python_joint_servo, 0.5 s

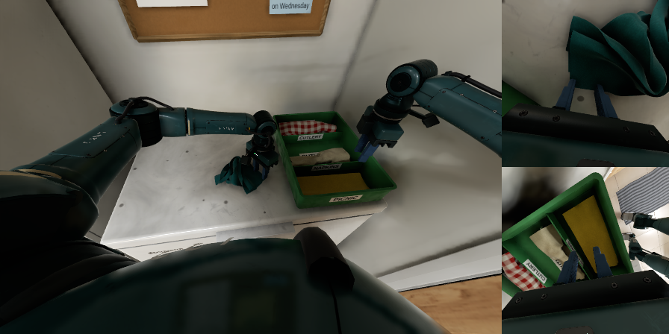R joints 83 31 -79 78 82 -97 -54, 547 -170 156, 0 -1 -100, -98 -18 0, 30. L joints 76 27 -95 82 -100 77 -156, 502 116 13, 0 0 -100, 53 85 0, 36. Torso joints 436. Base. Camera 102 24 510, 62 20 -75, 31 -95 0
right.servo_j([1.454, 0.533, -1.373, 1.355, 1.435, -1.686, -0.945])
right.gripper.move(0.030)
left.servo_j([1.331, 0.464, -1.660, 1.423, -1.752, 1.349, -2.716])
left.gripper.move(0.036)
torso.move(0.436)
base.move(0.000, 0.000, 0.000)

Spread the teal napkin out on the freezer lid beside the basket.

right.servo_j([1.455, 0.531, -1.373, 1.352, 1.436, -1.687, -0.946])
left.servo_j([1.325, 0.475, -1.661, 1.424, -1.757, 1.335, -2.725])
left.gripper.move(0.028)
